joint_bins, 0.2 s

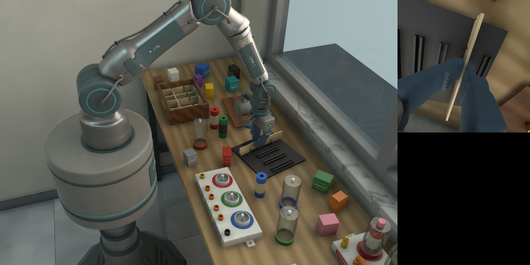R joints -12 51 103 -1 26 -13, 557 114 37, -1 -1 -100, -44 90 0, 3. Torso joints 217. Base. Camera 249 -1014 1000, 6 78 -62, 100 -9 -1

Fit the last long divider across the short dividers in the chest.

128 113 132 128 139 128 0 128 128 128 128
